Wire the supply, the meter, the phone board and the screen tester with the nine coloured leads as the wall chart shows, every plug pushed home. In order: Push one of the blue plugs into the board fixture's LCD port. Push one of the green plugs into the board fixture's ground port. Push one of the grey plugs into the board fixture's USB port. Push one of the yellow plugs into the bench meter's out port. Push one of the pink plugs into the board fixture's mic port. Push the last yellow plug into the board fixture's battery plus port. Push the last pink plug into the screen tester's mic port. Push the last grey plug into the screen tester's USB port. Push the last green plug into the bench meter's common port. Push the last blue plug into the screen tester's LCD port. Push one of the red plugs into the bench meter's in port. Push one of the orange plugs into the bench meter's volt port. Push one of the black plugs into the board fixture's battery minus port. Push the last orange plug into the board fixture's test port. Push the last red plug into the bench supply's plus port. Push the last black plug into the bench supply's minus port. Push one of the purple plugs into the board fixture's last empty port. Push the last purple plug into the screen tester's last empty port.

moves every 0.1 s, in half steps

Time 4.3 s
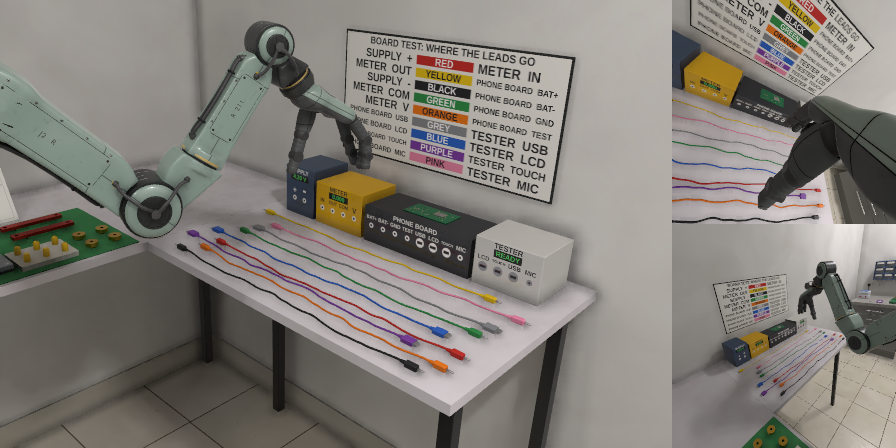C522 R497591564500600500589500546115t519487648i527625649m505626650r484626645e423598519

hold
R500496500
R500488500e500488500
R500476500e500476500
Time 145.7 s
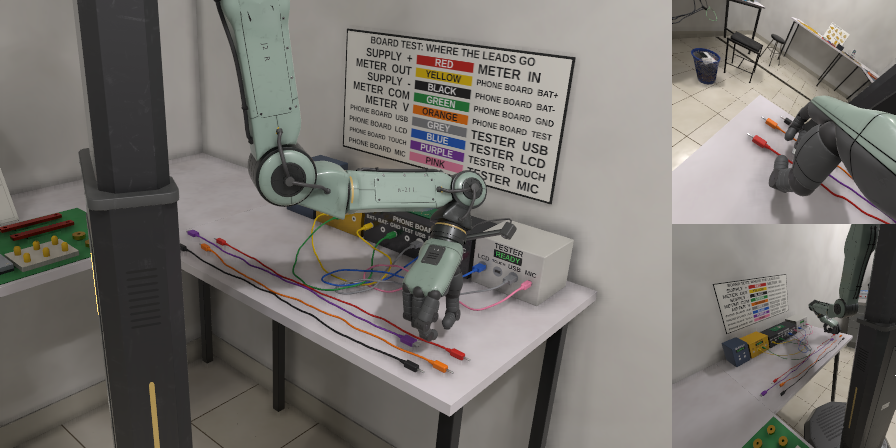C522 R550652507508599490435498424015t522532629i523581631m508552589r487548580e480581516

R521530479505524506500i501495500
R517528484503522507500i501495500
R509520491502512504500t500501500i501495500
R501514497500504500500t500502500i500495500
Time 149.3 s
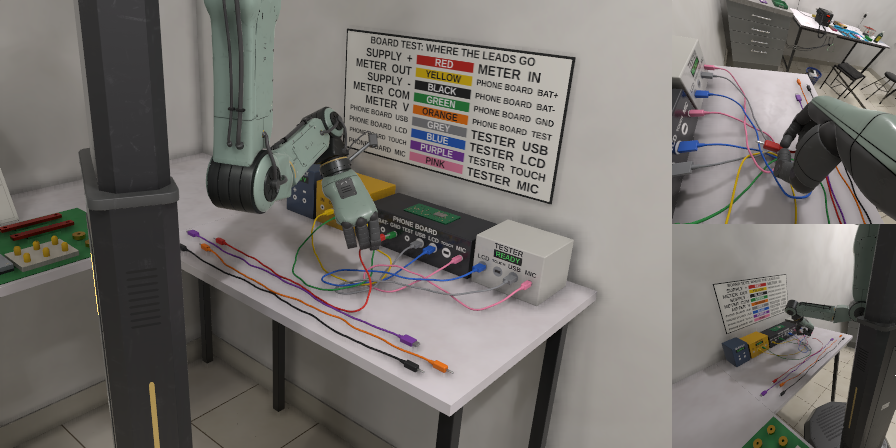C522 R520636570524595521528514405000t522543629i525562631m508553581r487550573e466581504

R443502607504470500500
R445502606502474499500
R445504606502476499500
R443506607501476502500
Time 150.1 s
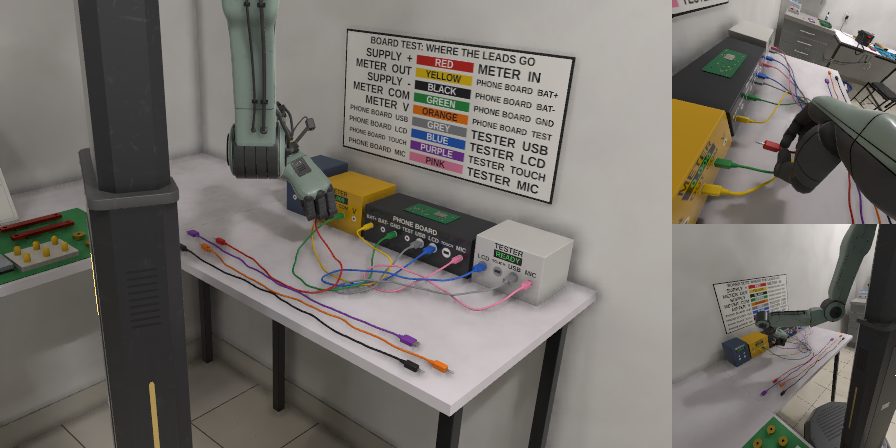C522 R494640617520595525557509418000t522543629i525562631m508553581r487550573e468578537

R448520589496490500500
R458522573495494502500
R468522556496496502500
R476520544498496501500
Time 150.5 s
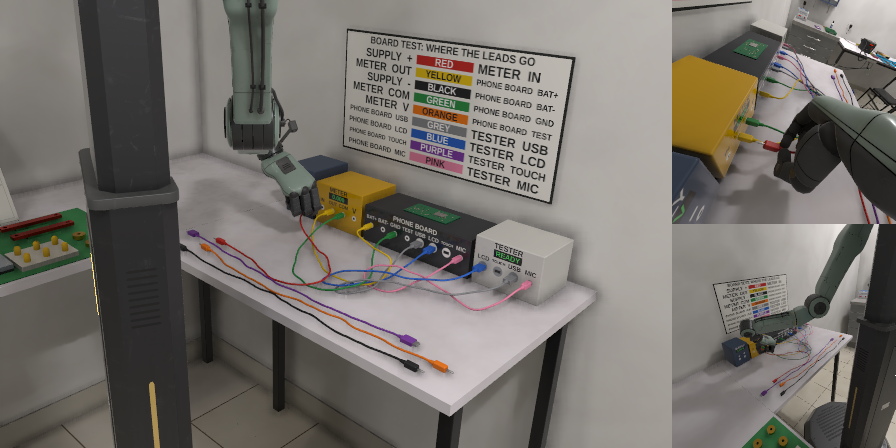C522 R486645632520596522560506420000t522543629i525562631m508553581r487550573e463571557

R483518530498496501500
R489512520
R493508510501498502500
R497504503
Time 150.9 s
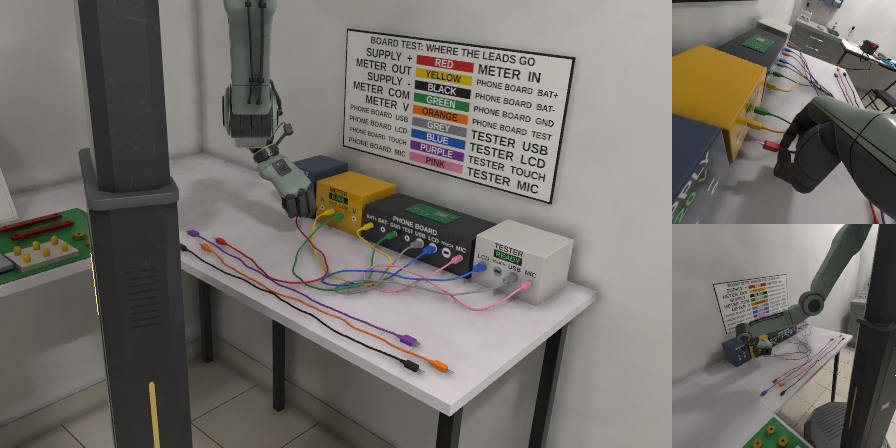C522 R483648636519596521562505421000t522543629i525562631m508553581r487550573e461567564

hold
R500500500
hold
hold
R507500510494504507500
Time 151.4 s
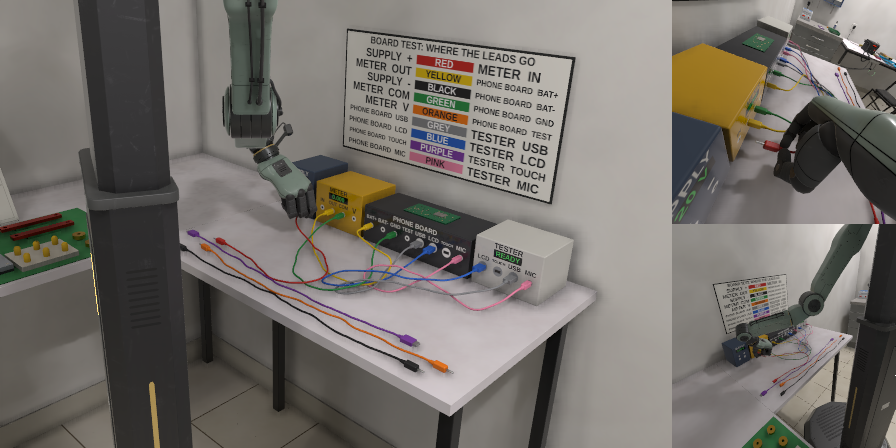C522 R483648636518596521561506421000t521543629i525562631m508553581r487550573e461567564

R514502518489506516500
R516500521490508517500
R514502518491508515500
R510500513495504509500
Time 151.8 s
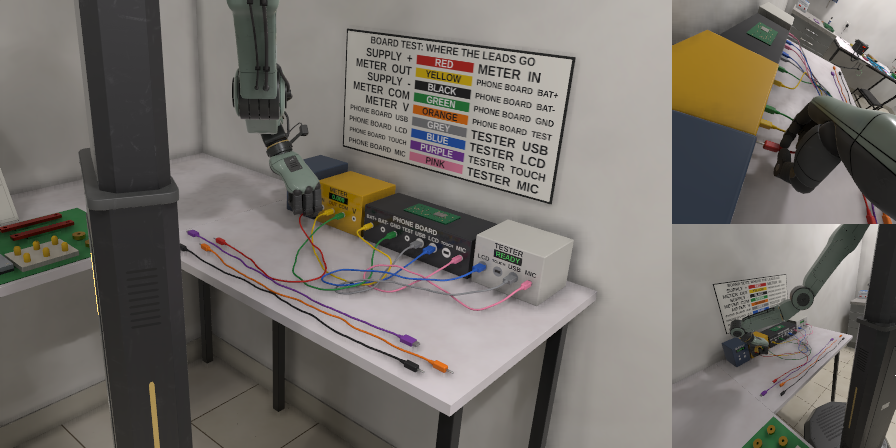C522 R486649640508599513556507417000t521543629i525562631m508553581r487550573e465560574

R508498507
R507498506
R509498509500500500500
R509500511
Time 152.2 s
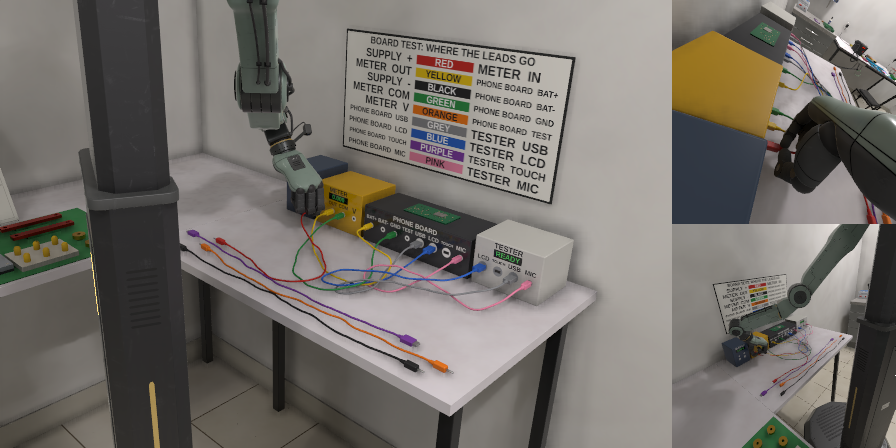C522 R487649641507599513556507417000t521544629i525562631m508553581r487550573e466558578

R510498513
R510498513t502505498i501494497r500500499
R511496515
R511496515t502507497i501493496m500500498r500500498
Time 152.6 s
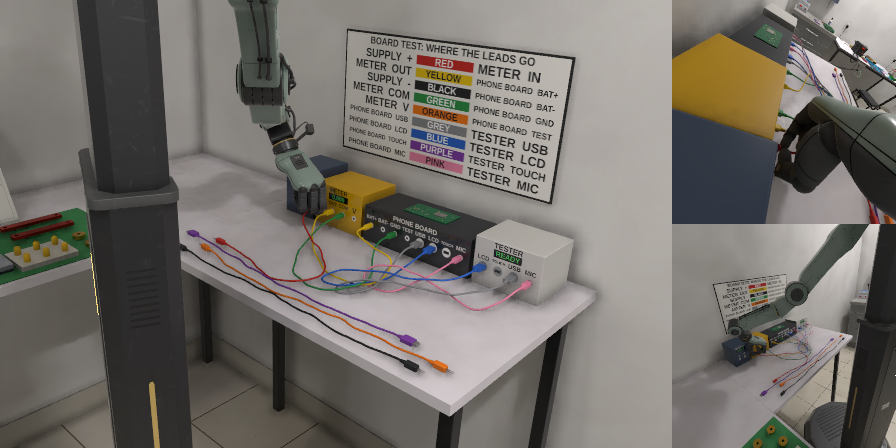C522 R489649643507599512556506417000t521544629i525563631m508553581r487550572e466555581

R512496517
R513496518t503508496i502492495m500500497r500501497
R514496516
Ri502491495m500501497r499501498
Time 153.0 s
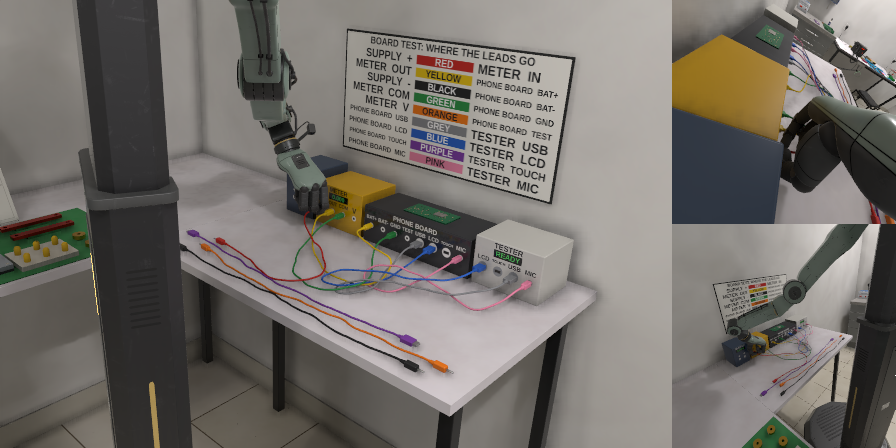C522 R489649643507599512556506417000t521545629i526563632m509553578r487551569e467553583

hold
hold
R506496508500498500500t502506496i501493495m500500501
R500498500t501498499i499503498m500499506r501498504
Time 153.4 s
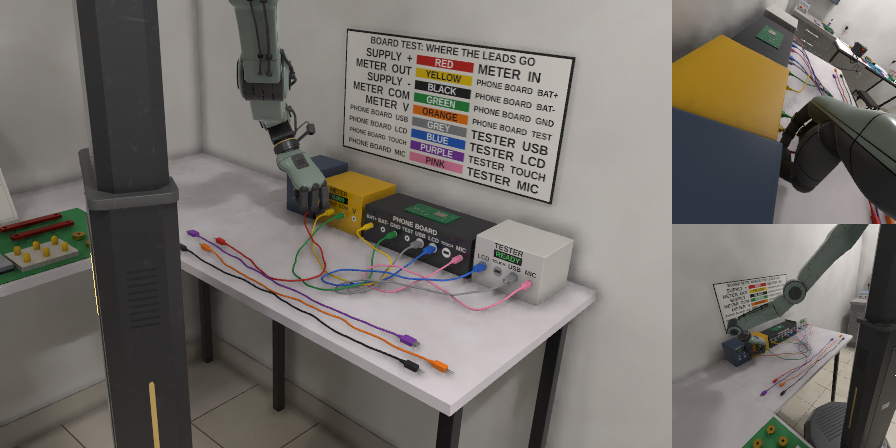C522 R489649643507599512556506418000t521544629i527563631m509554577r486551568e467553583

R497498497t501489501i498514499m499499510r501499506
R495496494t501488499i498518500m499500507r501497509
R491482489t501488500i497519501m500500507r500499508
R489464485500498500500t500494500i497514500
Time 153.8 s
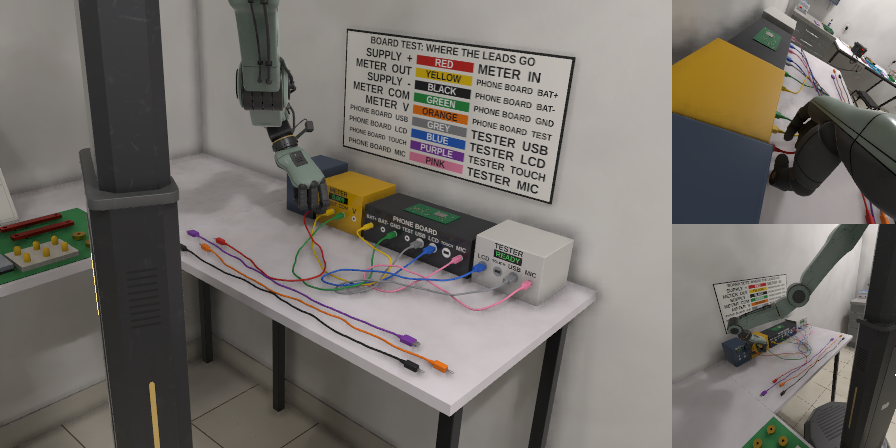C522 R488646642507599512557506418017t523531628i524583631m508553587r487548579e466557579

R481458482499490498500i498504500
R471464474499482498500i500498500
R463468466499478498500
R459472462501474497500
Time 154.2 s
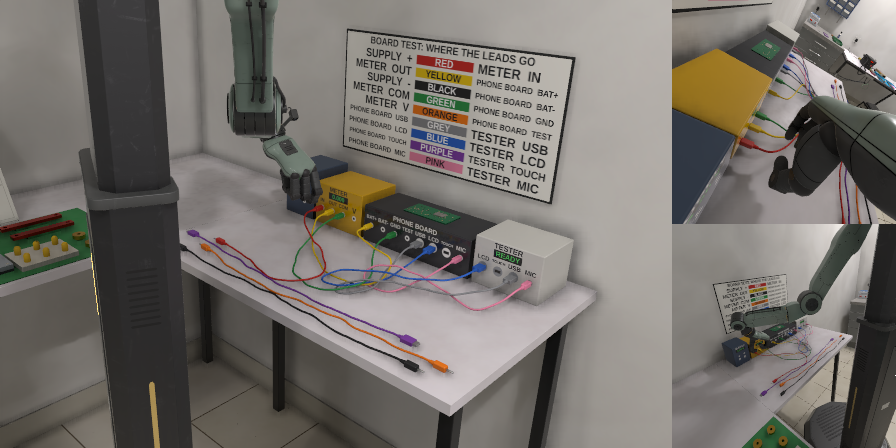C522 R481637636506599513568505426019t522530629i523583630m508553589r487549580e463566566

R448484453500466496500
R437498443500458496500
R433502438500454496500
R433502438500452496500
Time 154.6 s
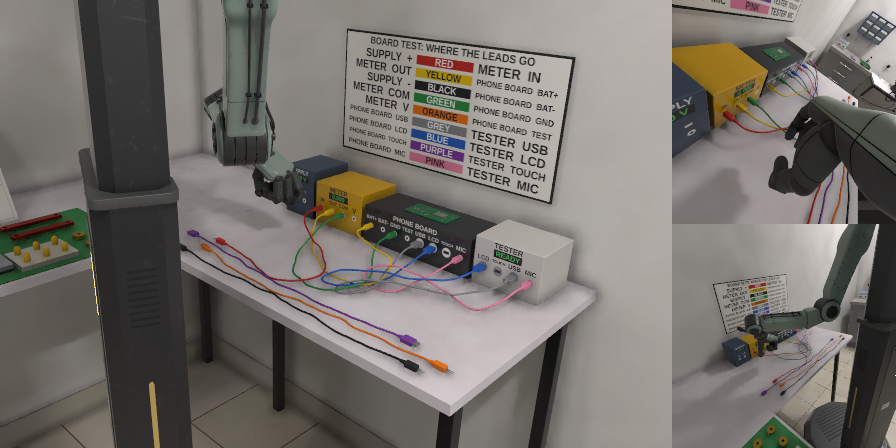C522 R468636624505599516588503452019t522530629i523583630m508553589r487549580e460575546

R434502440502452495500
R432504441503452497500
R431508439503452497500
R434514440503452497500
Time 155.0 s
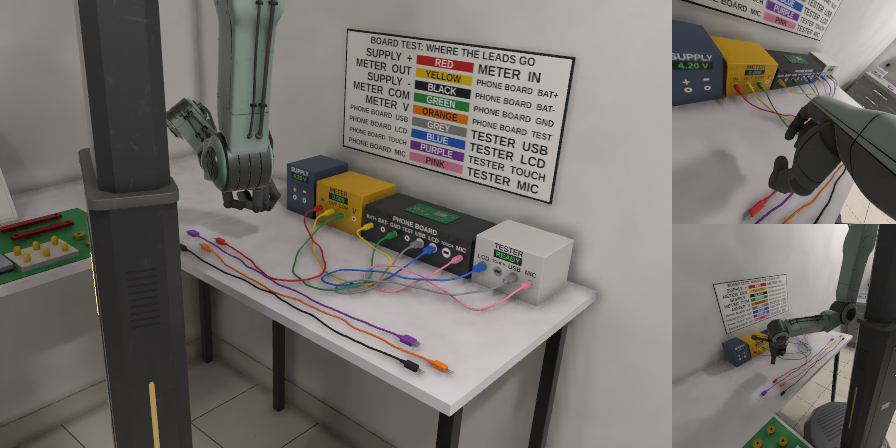C522 R453637611503598519599500486019t522530629i523583630m508553589r487549580e461580527

R434526440504452498500
R437538443503454501500
R447544451503460501500
R457544462503468501500
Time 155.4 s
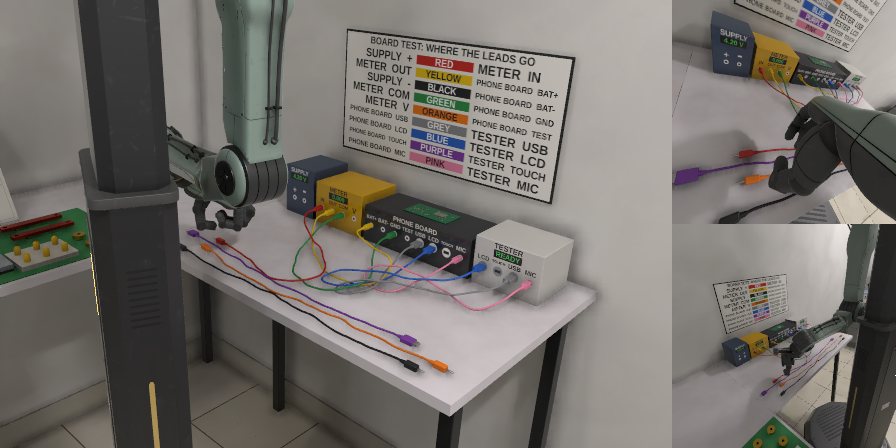C522 R440645599498598522598498518019t522530629i523583630m508553589r487549580e468581514

R468536473500478500500
R481526482500486500500
R491516491
R497506497499498503500
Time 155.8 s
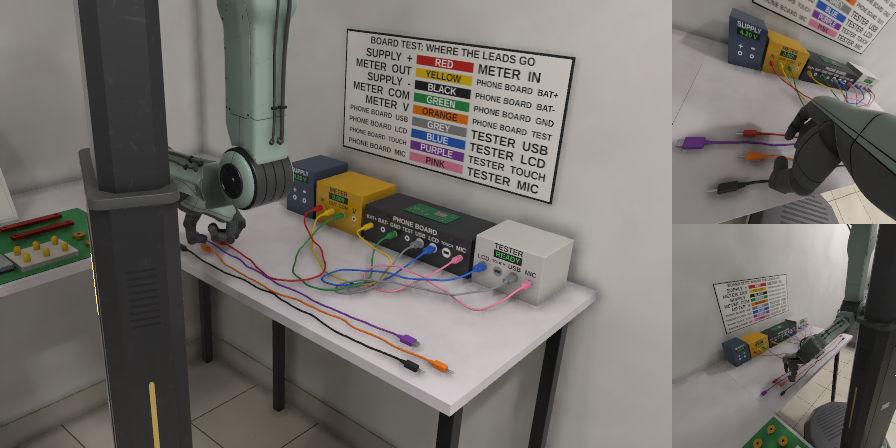C522 R436650596496598522596498527019t522530629i523583630m508553589r487549580e470581511

hold
R500500500
hold
hold
R492514510494478496500t500502500i500498500
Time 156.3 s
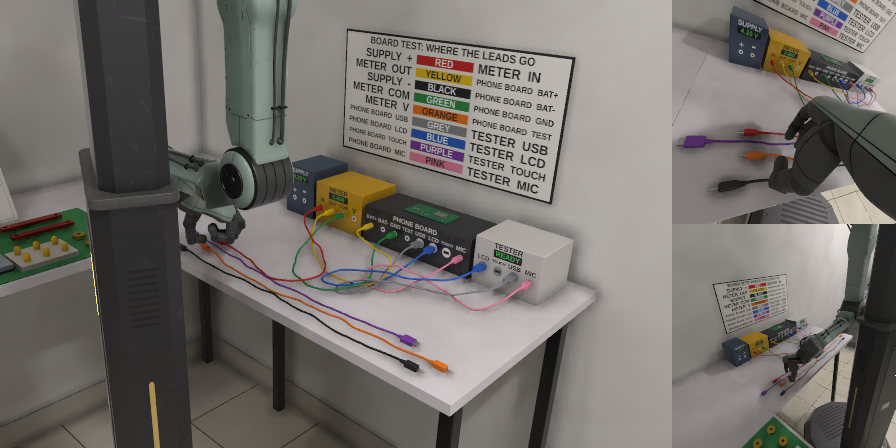C522 R436650596495598520596499529019t522530629i523583630m508553589r487549580e470581511

R486528522488456492500t500505500i500495500
R486530524487450490500
R488528518489454490500i501495500
R493522508495470494500i501495500
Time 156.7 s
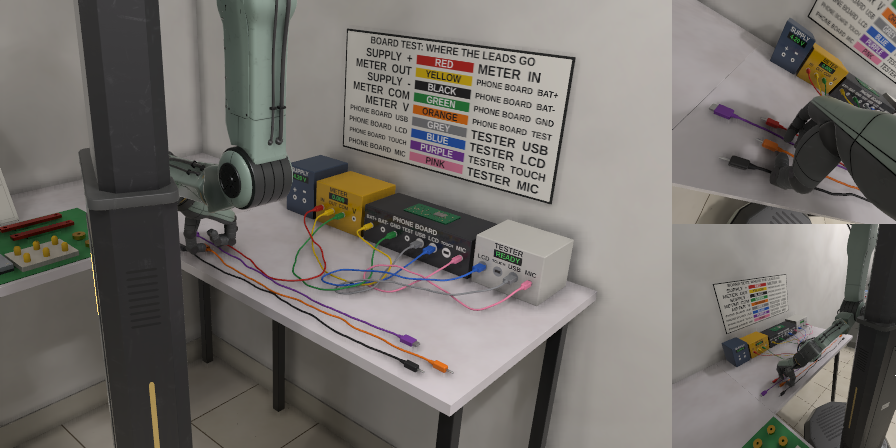C522 R433657600497600510580496560011t522535629i524577630m508553589r487549580e470581512

R498514501t500501499i501495500
R500508500500498500500t500502499i500495500
R500504500t500503500i500495500
R500502500t500504500i500495500
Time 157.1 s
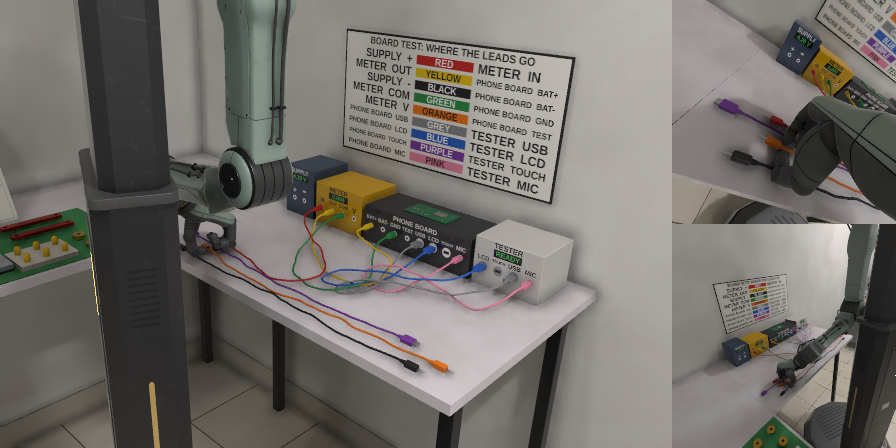C522 R433659600497600509578496562005t522537629i524570631m508553589r487549580e470581511

R500502500i501495500
R500502500t500503500i501495500
Rt500504500i501495500
Rt500504500i500495500
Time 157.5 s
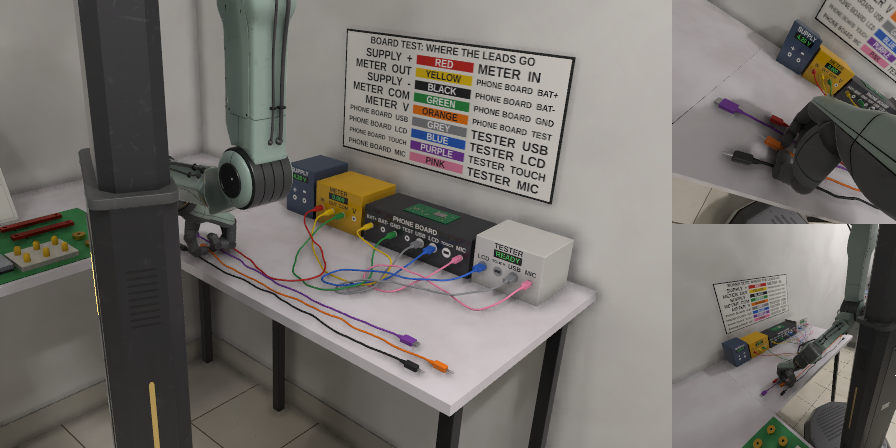C522 R433659600497600509578496562000t522541629i525564631m508553589r487549580e470581512

Rt500504500i500495499
Rt500501499i500499499
Rt501504498i501496498m500499499r500500498
Rt501507497i501493496m500500496r500500496
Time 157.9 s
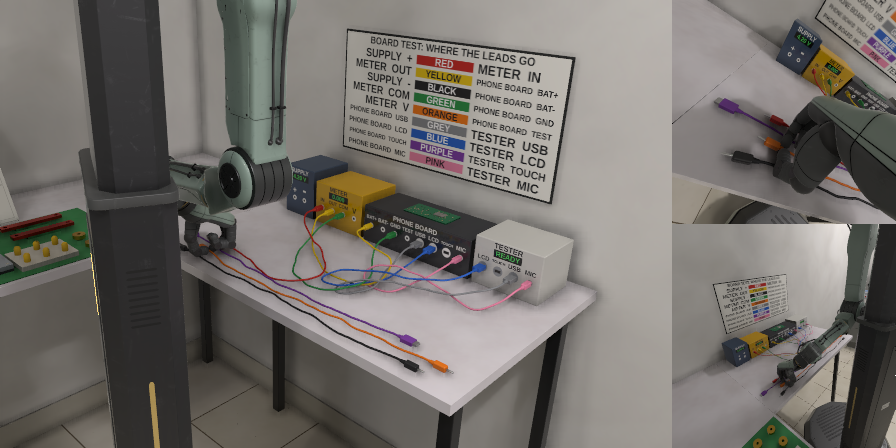C522 R433659600497600509578496562000t522543628i525563631m508553588r487549579e470581511

R500494500t501508497i502492496
R502486499500502500500m500500496r500500496
R502476499501508502500t501505498i501496498m500500496r500500497
R504466500501514502500t500504499m500500496r500500497
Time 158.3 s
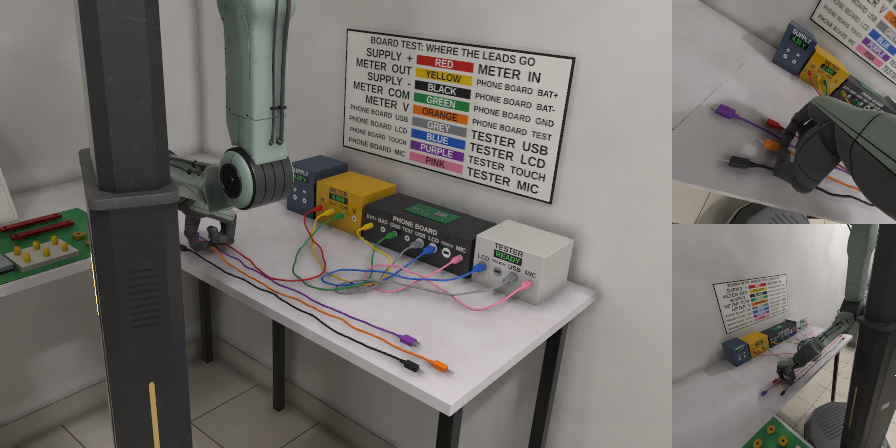C522 R433655600497599510581497559000t522543629i526562631m508553583r487549574e470581511

R514454502502524504500r500501498
R525444506502532504500
R544444511502540505500
R564450515502546505500
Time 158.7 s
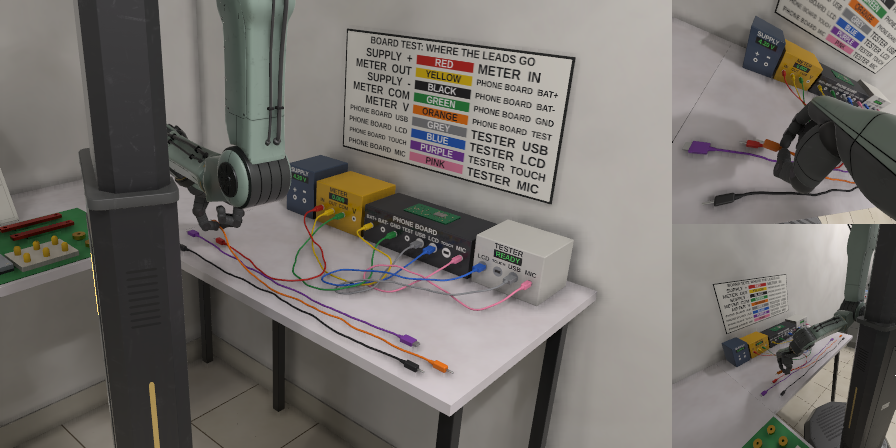C522 R441643602496599513594500535000t522543629i526562631m508553581r487550572e469581512

R576462518502548505500
R581472520504550505500
R583480520505550502500m500500501r500500501
R583486520505548502500
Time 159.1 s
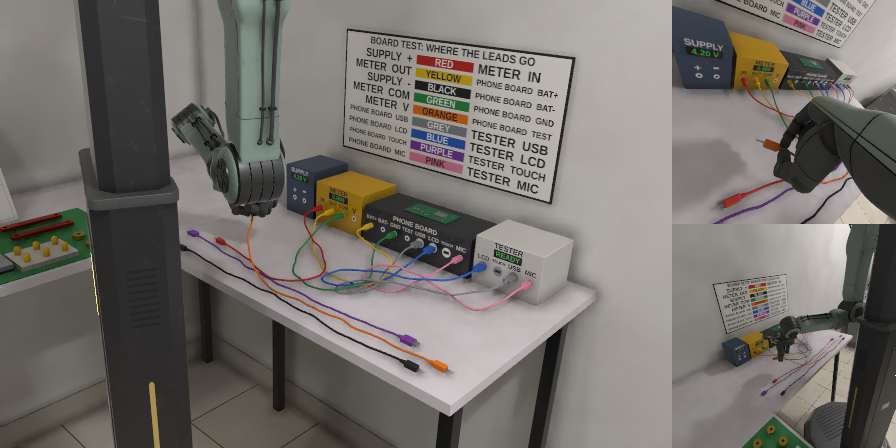C522 R459637606497598517600504499000t522543629i526562631m508553581r487550573e468581515

R583492520507548501500
R583496520507550501500
R582502522506550499500
R584506521506550499500
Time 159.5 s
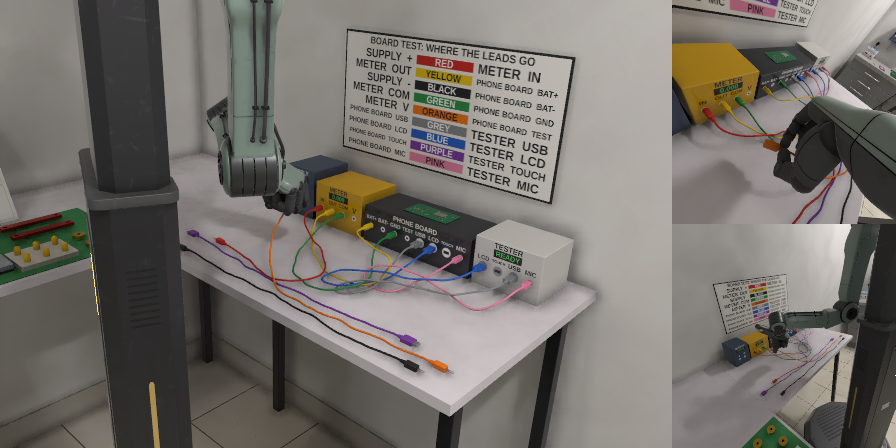C522 R477637611502597523592507462000t522543629i526562631m508553582r487550573e466581521

R584514521506550499500
R580522521506548499500
R572528518505542498500
R561530514505536498500
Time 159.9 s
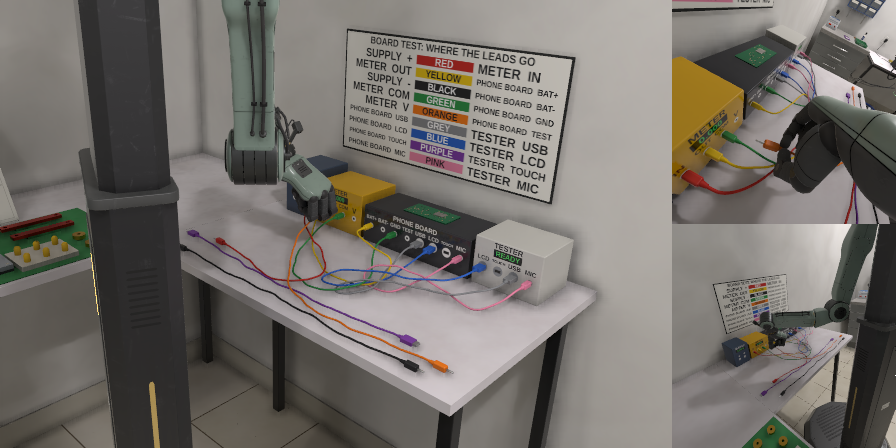C522 R494642616510596525574509434000t522543629i526562631m508553582r487550573e467579532

R549530511505530498500
R537526510504522498500
R525520506502514499500
R517514503502510499500
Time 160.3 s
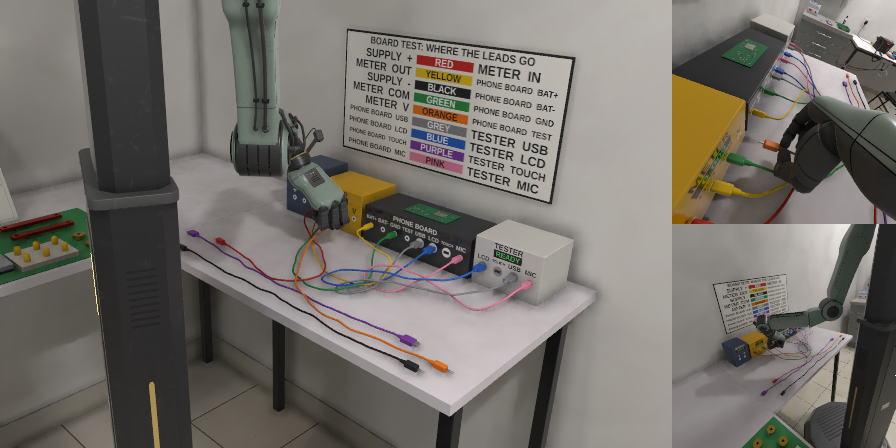C522 R502647618514596525563511423000t522543629i526562631m508553582r487550573e469578539

R510508502502506499500
hold
R500500500
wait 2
R508502507493502508500
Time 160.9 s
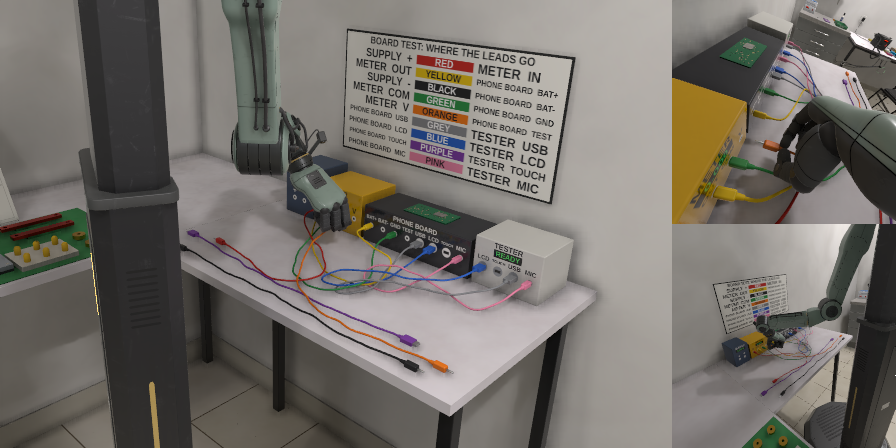C522 R503648618515595526562511422000t522543629i526562631m508553582r487550573e469578540

R515504513487504515500
R518502516486504517500
R515502515487502515500
R512500512493502508500
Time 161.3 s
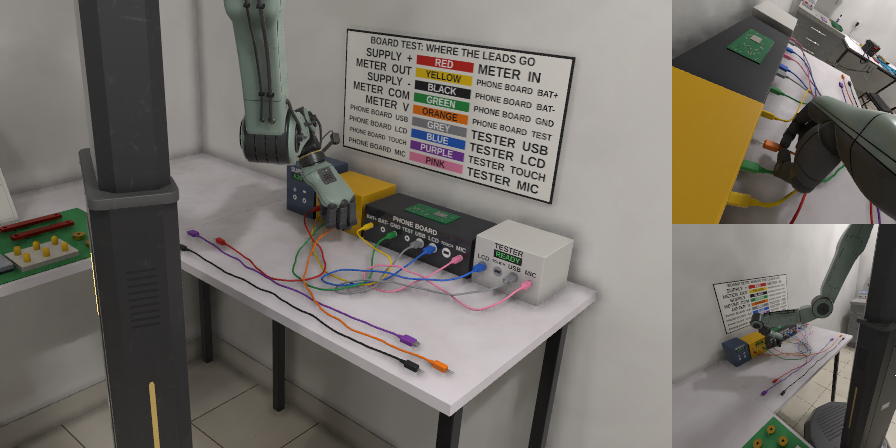C522 R506649621505599515559510420000t522543629i526562631m508553582r487550573e473574550

R508500507
R508498507
R508498507
R509500509
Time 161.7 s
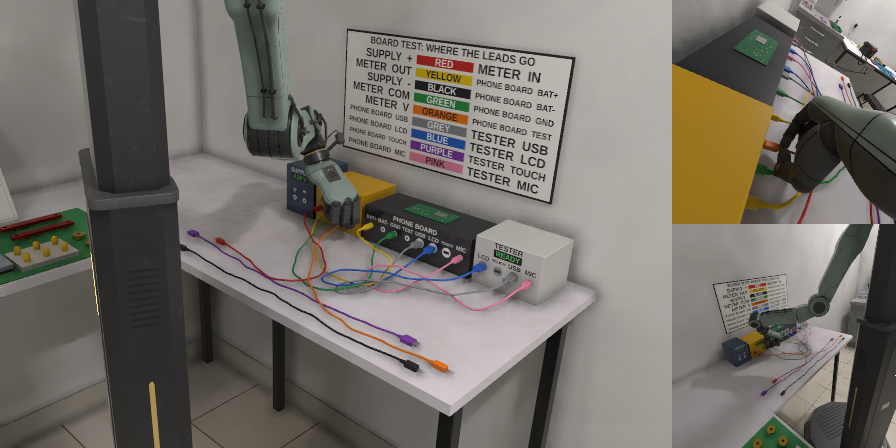C522 R507649622504599514558510419000t521543629i526562631m508553582r487550573e474573553

R509500511
R510498513t502506497i500495497m500500499r500500499
R511496515
R511496515t503507497i501494497m500500498r500501497
